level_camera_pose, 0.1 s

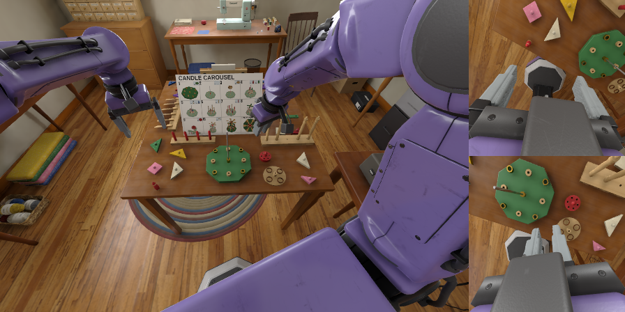R 87 402 425, -14 97 21, 85 1 52, 20. L -274 357 387, 0 100 0, 92 0 39, 94. Base. Camera 1423, 0 79 61, 100 0 0
R522601356486597521585501552020 L431589347500600500592500539094 B500500500

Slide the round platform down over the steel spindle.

R534604353480593531584500554020
